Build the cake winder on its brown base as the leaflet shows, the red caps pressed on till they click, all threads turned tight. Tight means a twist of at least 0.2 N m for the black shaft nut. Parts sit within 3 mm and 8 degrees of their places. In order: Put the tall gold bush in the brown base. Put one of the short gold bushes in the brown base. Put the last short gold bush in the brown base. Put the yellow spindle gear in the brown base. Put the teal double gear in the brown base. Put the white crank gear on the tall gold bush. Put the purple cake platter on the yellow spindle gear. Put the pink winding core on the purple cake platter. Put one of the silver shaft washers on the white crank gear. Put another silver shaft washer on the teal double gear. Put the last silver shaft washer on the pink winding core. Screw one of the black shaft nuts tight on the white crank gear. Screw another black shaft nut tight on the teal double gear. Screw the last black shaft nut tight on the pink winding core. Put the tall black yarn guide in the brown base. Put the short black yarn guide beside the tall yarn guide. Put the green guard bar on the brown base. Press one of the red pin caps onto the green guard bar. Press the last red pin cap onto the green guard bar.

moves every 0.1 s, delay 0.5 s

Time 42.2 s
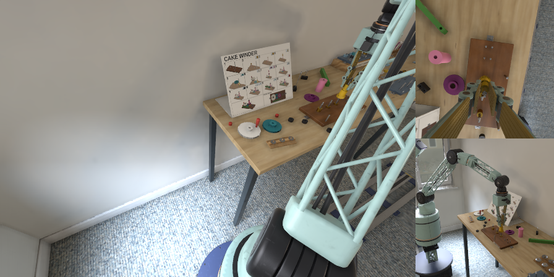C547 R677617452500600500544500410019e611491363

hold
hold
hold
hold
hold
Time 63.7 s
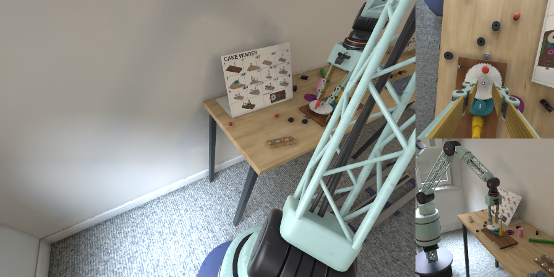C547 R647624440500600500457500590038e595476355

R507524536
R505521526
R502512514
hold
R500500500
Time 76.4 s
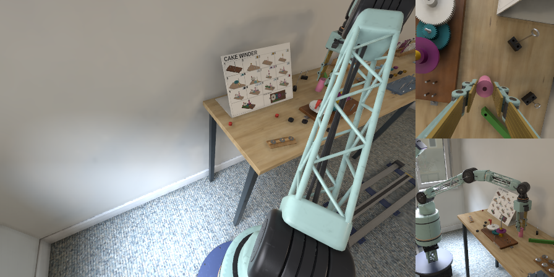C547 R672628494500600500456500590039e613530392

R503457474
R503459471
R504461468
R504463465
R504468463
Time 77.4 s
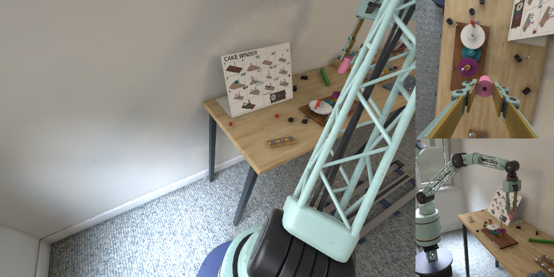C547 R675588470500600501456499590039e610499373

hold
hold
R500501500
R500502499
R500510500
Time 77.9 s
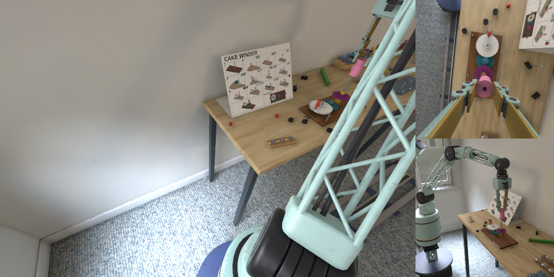C547 R677584452500600501456499590039e607485358

R500521500
R500532500
R500536500
R500533501
R500526500
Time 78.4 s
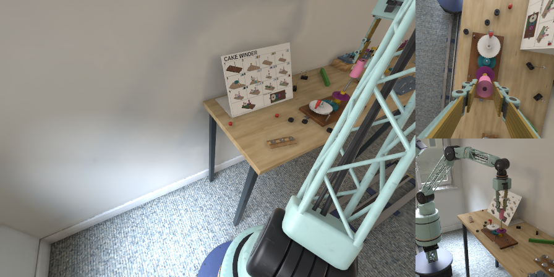C547 R677586452500600500456500590039e608485358

R500515499
R500510500
R500507500
R500508500
R500507500
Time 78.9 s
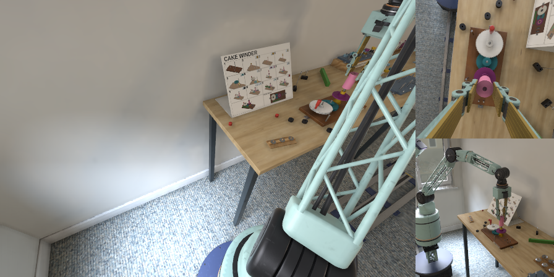C547 R677602452500600499456501590039e609488360

R500507500
hold
R500501500
hold
hold
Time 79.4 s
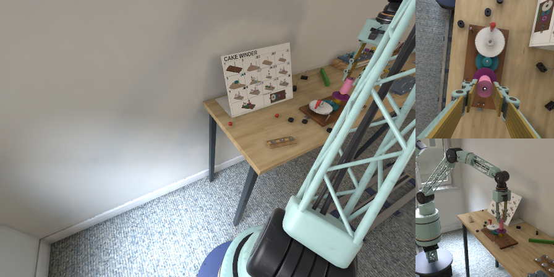C547 R677608452500600500456500590039e610489361

R500500500500500500512
hold
hold
hold
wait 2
R500497500
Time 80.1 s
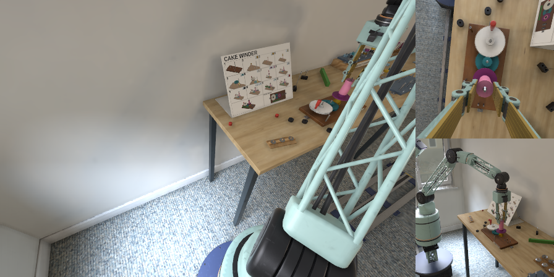C547 R677609452500600500456500590039e610489362

R500491500
R497484498
R492479494500501500500
R483480487500501500487
R473486479500502500500
R465494472500503500500
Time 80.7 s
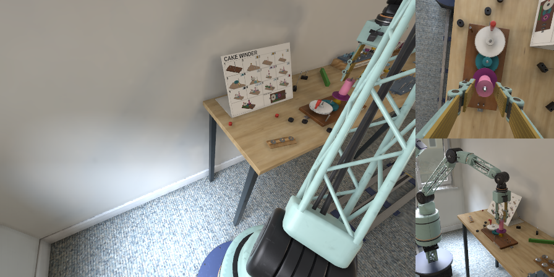C547 R677607452500600500456500590051e610489361

R461500469500503500500
R459506468499503501500
R459510468499503502500
R459512468498503502500
R459513468498503501500
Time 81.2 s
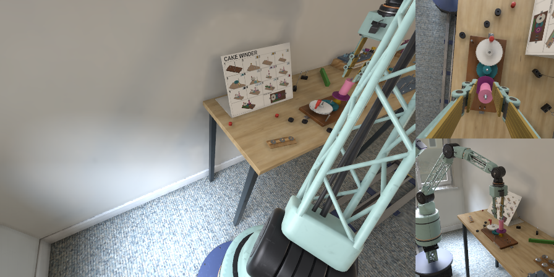C547 R666600444501600501459500591038e601476352

R460515469499503501500
R461516469499503501500
R461517469498503502500
R460518469498503502500
R461519469499503502500
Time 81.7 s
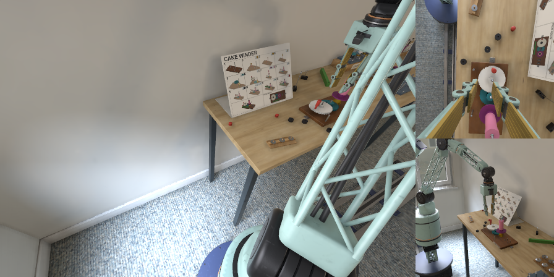C547 R646604428501600501464499593038e589465341

R461519469499503501500
R462520470499503501500
R461521470499502502500
R463521470499503502500
R463522471
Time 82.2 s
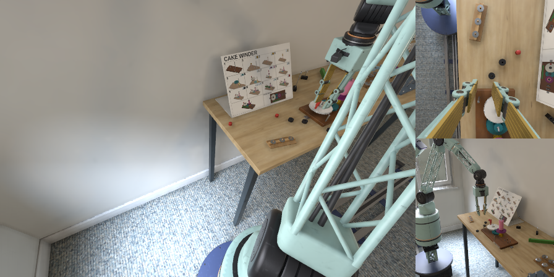C547 R624614411501600501469500595038e578456332

R467522474498502501500
R474519480499502501500
R484513487499502502500
R493505494
hold
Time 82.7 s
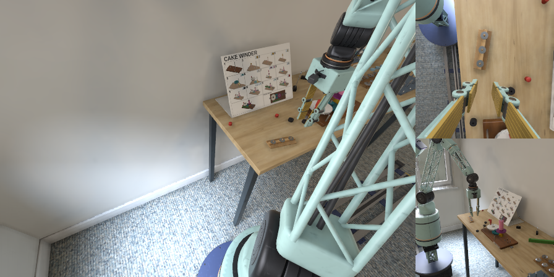C547 R601627393501600501475499597038e568451325

hold
hold
R501509501500499500500
R502518502
R501520502
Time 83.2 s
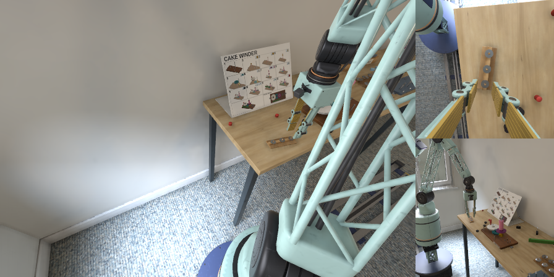C547 R593632387500600500477500597038e566450326

R501514500
R500510499
R500508500
R500504500
R500501500
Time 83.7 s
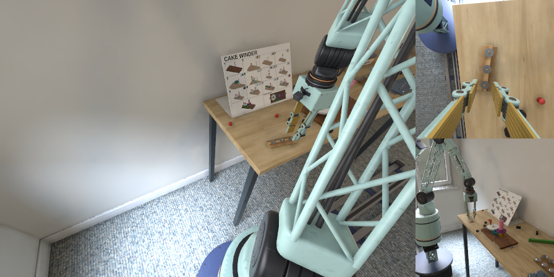C547 R594638388500600500476500597038e568453331

hold
R500500500500500500474
hold
hold
hold
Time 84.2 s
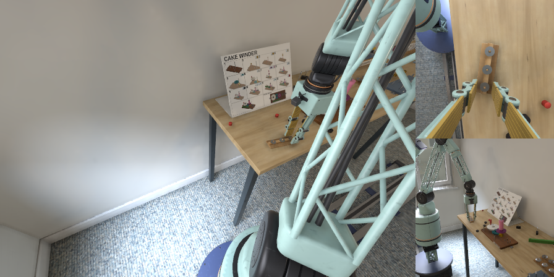C547 R594642388500600500476500597038e570455334

hold
hold
hold
hold
R500496500
R500492500
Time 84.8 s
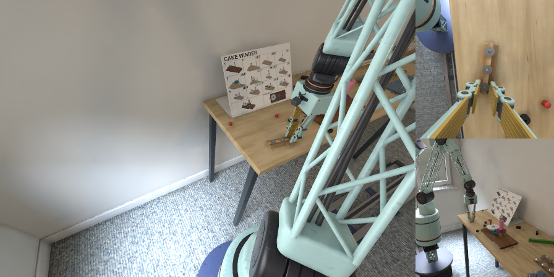C547 R594642388500600500476500597023e570455334

R499488500
R501487502500499500500
R510482510
R521478519500498500500
R530475527499497501500
R534475532500496500500
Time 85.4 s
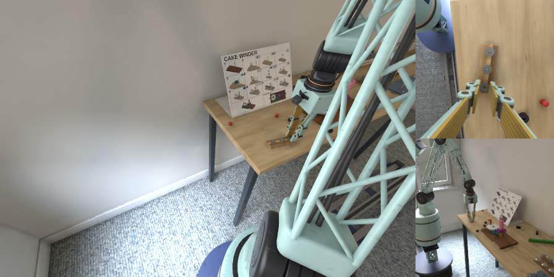C547 R594639388500600500476500597022e569454332

R536476535500496499500
R537478535501496499500
R539481537501496499500
R539482536501495499500
R539485537501495498500
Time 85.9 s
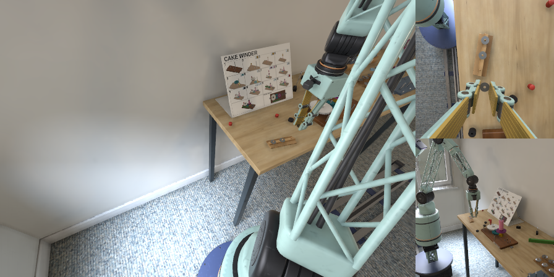C547 R603628396499600500472500596022e570453328

R540488538501496498500
R540494538501496498500
R540500537501496499500
R534510532502496499500
R527519526502497498500
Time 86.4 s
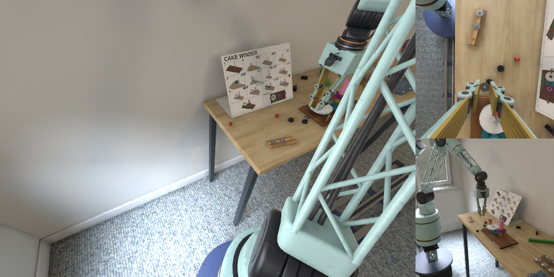C547 R624616415498600499464500593022e578458335

R518526517502498498500
R510527509
R504518503
hold
hold
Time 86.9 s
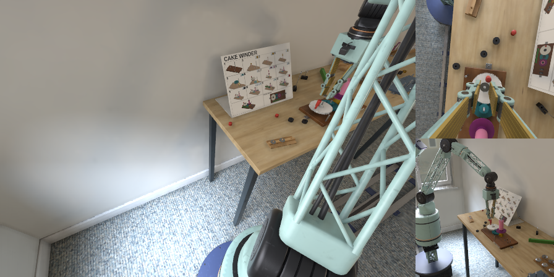C547 R643616434498600498458501591022e590469348

hold
R500504501
R500508501
R500510500
R500508500
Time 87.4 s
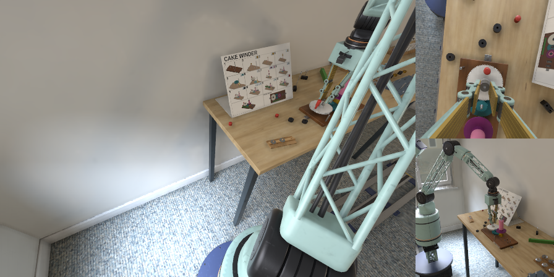C547 R647625437500600500456500590022e595475354

R500508500
R500508500
hold
hold
hold
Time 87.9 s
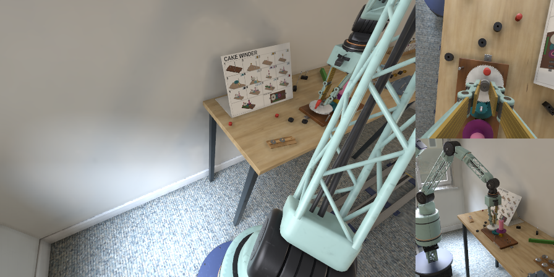C547 R647628437500600499456500590022e595476355

hold
R500500500500500500511
hold
hold
hold
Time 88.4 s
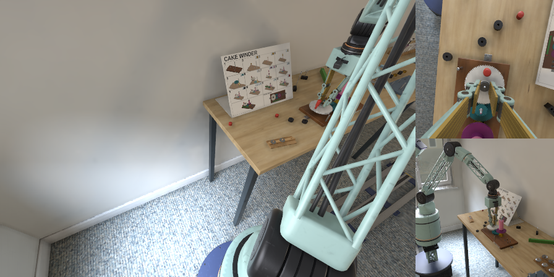C547 R647630437500600500456500590022e596477356

R500499500
R500495500
R500488499
R498477497
R493469494
R484470488500501500500
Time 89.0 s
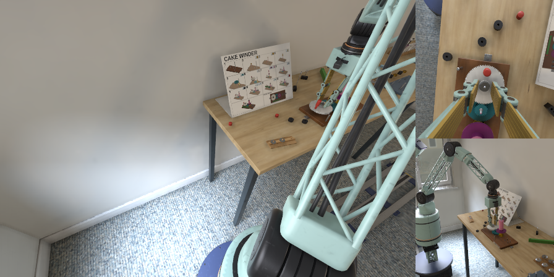C547 R647630437500600500456500590033e596477356

R475478480500503500504
R466488472500503500500
R461494468499503501500
R459501466499504501500
R460505466499504501500
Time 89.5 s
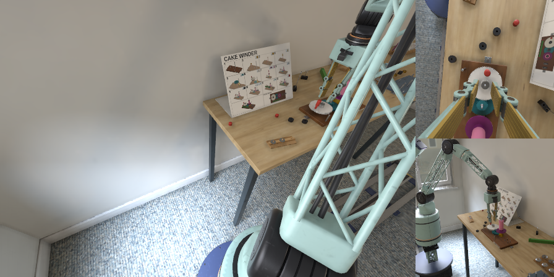C547 R645619436500600500457500590034e593472352

R459508466499504501500
R460511467498504501500
R461513467498503502500
R461514468498503502500
R461515467499504502500
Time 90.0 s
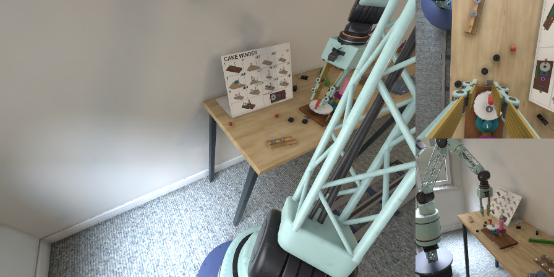C547 R623616418501600502463499593038e578458336

R461517468499504501500
R462518468499504501500
R463519470499503502500
R470516475498502502500
R477514482498502502500
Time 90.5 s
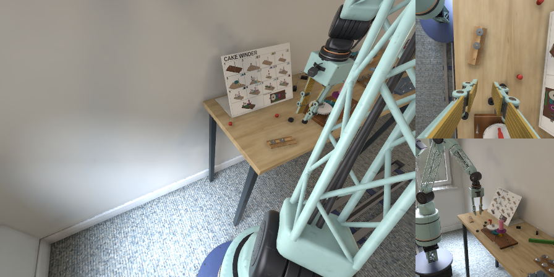C547 R601623400501600501470499595038e567451326

R488508490
R496503497
hold
hold
R501513500500495501500
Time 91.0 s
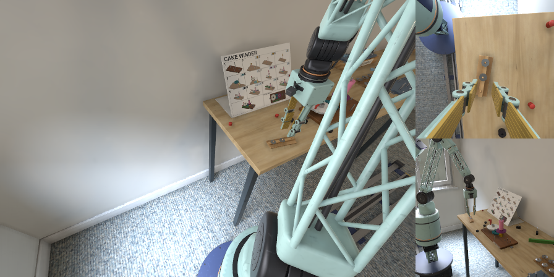C547 R585631386502600501475500597038e561449323

R501524500500490500500
R501524501500492500500
R499514500
R500506500
hold
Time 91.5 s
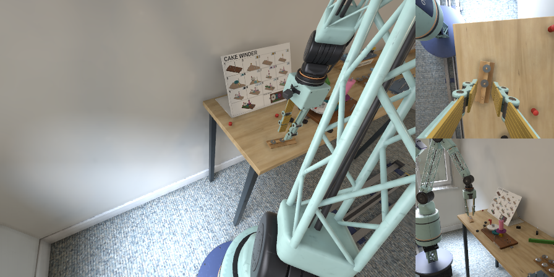C547 R583633385500600500475500597038e561449324

hold
R500500500500500500474
hold
hold
hold
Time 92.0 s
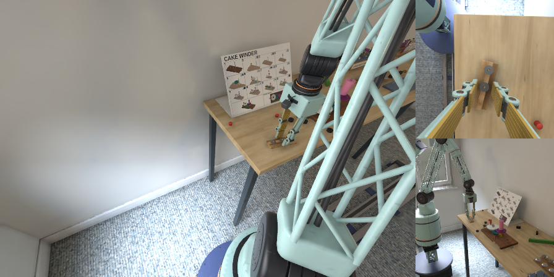C547 R583642385500600500466500594038e564453332

hold
hold
hold
hold
R500496500
R500492500
